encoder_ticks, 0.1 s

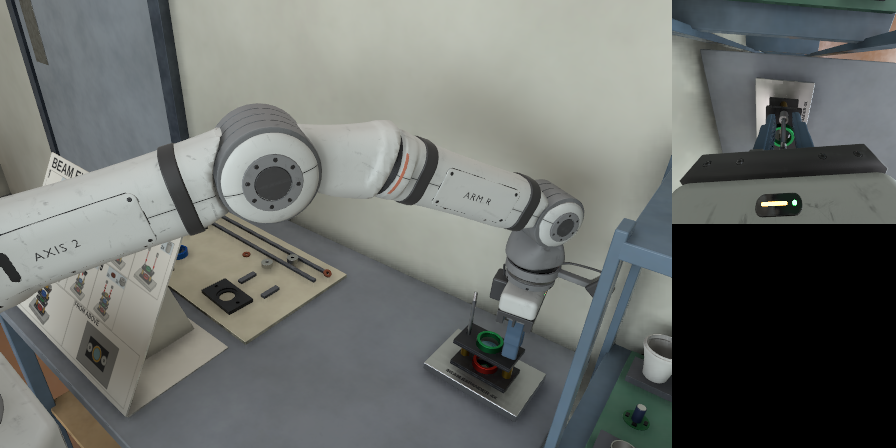R joints 32 70 44 0 66 49, 692 -388 93, 0 0 -100, -99 -16 0, 23. Torso joints 558. Base. Camera 93 -557 629, 65 57 -51, 66 -75 0
2407,2842,2548,2050,2804,2606,23,558,0,0,2048

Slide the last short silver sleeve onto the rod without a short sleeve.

2409,2842,2516,2045,2833,2591,23,558,0,0,2048
